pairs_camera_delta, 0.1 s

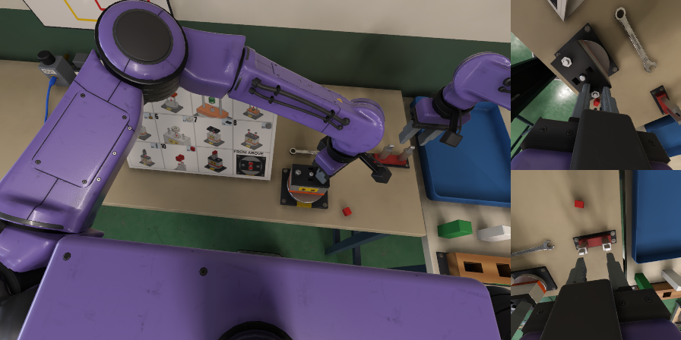R 403 -82 637, 0 41 91, 99 9 -4, 38. L 174 9 613, 0 41 91, 80 -54 24, 22. Base. Head 6 66. Camera 680, 0 -41 -91

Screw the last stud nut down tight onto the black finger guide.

R: position x=+0 y=+0 z=+0 | L: position x=-1 y=+0 z=-1 rotation rx=+0.1 ry=-7.0 rz=-15.8 | base forward=+0 left=+0 turn_left=+0.0
